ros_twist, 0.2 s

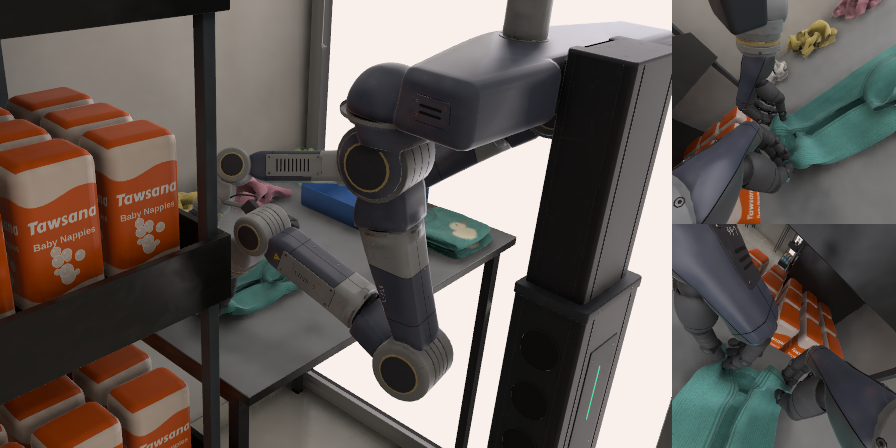R 508 245 835, 0 3 -100, 11 99 3, 2, tips 16 41 122, 20 58 125, 4 58 125, -12 53 122, -28 55 109. L 405 251 835, 4 0 -100, -99 -14 -4, 0, tips 17 -45 122, 21 -59 125, 5 -55 124, -12 -53 122, -27 -54 109. Base. Camera -515 927 1560, 62 -65 -44, -70 -71 6

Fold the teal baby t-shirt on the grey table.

right_twist: {linear: {x: 0.001, y: -0.029, z: 0.090}, angular: {x: 0.07, y: -0.02, z: 0.08}}
right_gripper: {position: 0.000}
right_thumb: {thumb_x: 0.000, thumb_y: 0.000, thumb_z: 0.000}
right_index: {index_x: 0.000, index_y: 0.000, index_z: 0.000}
right_middle: {middle_x: 0.000, middle_y: 0.000, middle_z: 0.000}
right_ring: {ring_x: 0.000, ring_y: 0.000, ring_z: 0.000}
right_little: {little_x: 0.000, little_y: 0.000, little_z: 0.000}
left_twist: {linear: {x: -0.003, y: -0.028, z: 0.087}, angular: {x: -0.01, y: 0.00, z: -0.13}}
left_gripper: {position: 0.000}
left_thumb: {thumb_x: 0.000, thumb_y: 0.000, thumb_z: 0.000}
left_index: {index_x: 0.000, index_y: 0.000, index_z: 0.000}
left_middle: {middle_x: 0.000, middle_y: 0.000, middle_z: 0.000}
left_ring: {ring_x: 0.000, ring_y: 0.000, ring_z: 0.000}
left_little: {little_x: 0.000, little_y: 0.000, little_z: 0.000}
cmd_vel: {linear: {x: 0.000, y: 0.000}, angular: {z: 0.00}}
